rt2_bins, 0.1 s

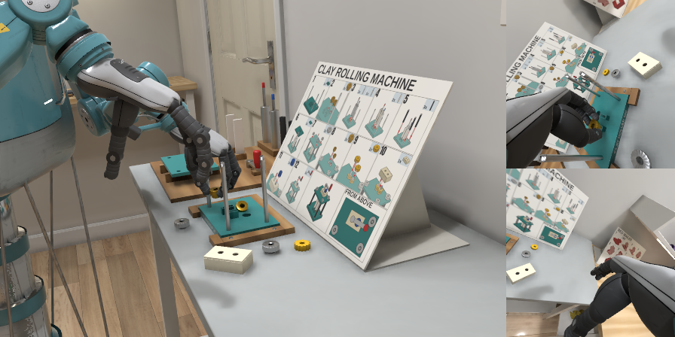R 439 -228 211, 0 0 -100, 100 0 0, 96, tips 15 -12 123, 21 106 124, 4 106 125. L 412 94 72, -1 14 -99, -100 0 1, 15, tips 14 -34 124, 24 -62 125, 6 -64 125. Base. Camera 679 -814 393, -20 94 -29, 98 18 -8

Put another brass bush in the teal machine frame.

0 128 128 128 128 128 128 0 128 128 128 128 128 128 128 128 128 139 130 126 128 129 120 254 128 128 128 128 128 128 128 128 128 128 128 128
